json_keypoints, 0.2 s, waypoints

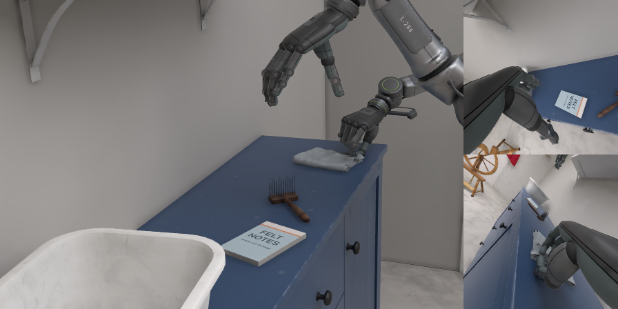R 430 -467 6, 40 13 -91, 69 61 39, 0, tips 21 44 127, 22 67 129, 8 51 82, -12 48 73, -25 47 66. L 709 26 330, 0 0 -100, -100 0 0, 114, tips 18 13 147, 25 -124 148, 5 -124 149, -15 -125 145, -33 -123 122. Camera 1033 1193 608, -14 -94 -31, -98 17 -6
{"right": {"points": [381.4, -483.0, 115.0, 423.0, -473.5, 2.4, 436.7, -461.2, 10.2], "thumb": [21.2, 44.4, 126.8], "index": [22.5, 66.8, 128.5], "middle": [7.7, 51.3, 82.3], "ring": [-11.7, 48.4, 73.0], "little": [-25.0, 46.6, 66.4]}, "left": {"points": [708.9, 25.9, 449.7, 641.5, 26.2, 329.8, 775.7, 26.1, 329.5], "thumb": [17.9, 12.6, 147.0], "index": [25.1, -124.1, 148.4], "middle": [4.8, -124.5, 149.1], "ring": [-14.9, -125.3, 144.6], "little": [-33.4, -123.0, 122.4]}}

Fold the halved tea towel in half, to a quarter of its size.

{"right": {"points": [378.5, -485.7, 120.3, 417.4, -478.7, 6.1, 436.6, -461.5, 17.1], "thumb": [20.1, 36.3, 127.9], "index": [20.9, 74.7, 129.5], "middle": [7.7, 51.5, 85.9], "ring": [-11.9, 48.1, 75.1], "little": [-25.0, 46.7, 70.2]}, "left": {"points": [708.8, 26.1, 449.7, 641.5, 26.2, 329.8, 775.7, 26.2, 329.6]}}
